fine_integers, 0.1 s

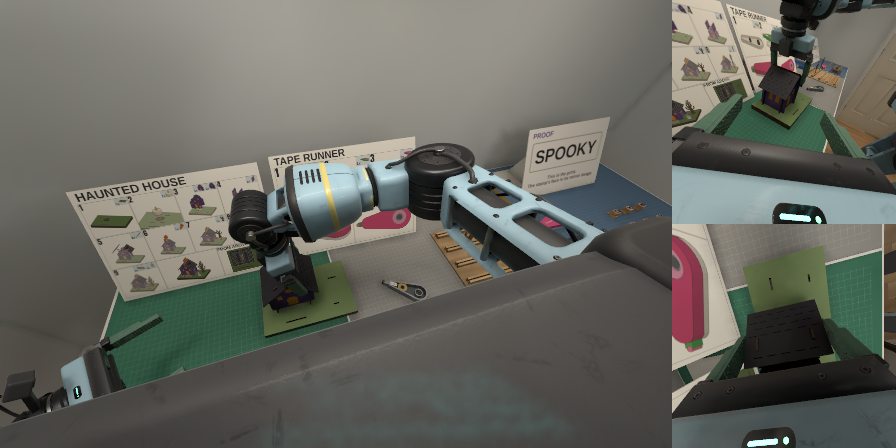R 398 -13 119, -1 -25 -97, -100 1 0, 103. L 286 238 160, 45 -88 -14, -89 -46 -1, 109. Base. Camera 97 -22 623, 62 -18 -76, -28 -96 0
39783,-1308,11893,20729,-20921,2637,10312,28634,23781,16042,16710,-10323,14642,10942,0,0,0

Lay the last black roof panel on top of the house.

39730,-1136,11752,20735,-20920,2641,9313,28617,23805,16055,16710,-10321,14642,10942,-3,-4,0
